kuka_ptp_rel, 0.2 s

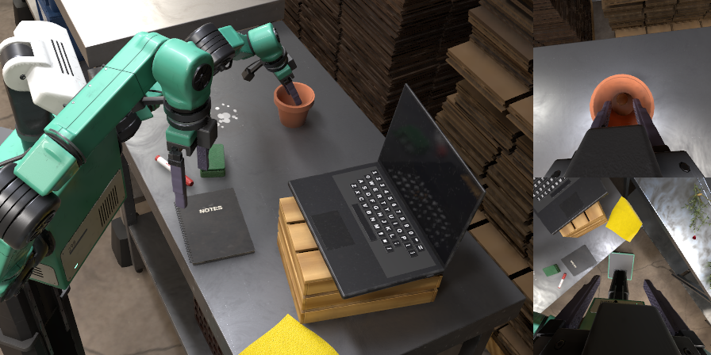R joints 154 14 -98 82 151 -106 73, 331 7 486, 0 0 -100, 0 -100 0, 80. L joints 117 56 124 63 71 42 108, 295 747 89, 29 28 -91, 69 -72 0, 40. Torso joints 945. Camera 686 -724 1328, -21 67 -72, 95 32 3

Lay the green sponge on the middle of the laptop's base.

R: PTP_REL {A1 0.01, A2 -0.06, A3 0.02, A4 -0.04, A5 0.01, A6 0.00, A7 0.03}
L: PTP_REL {A1 -0.06, A2 0.05, A3 0.03, A4 -0.09, A5 -0.01, A6 0.04, A7 0.03}
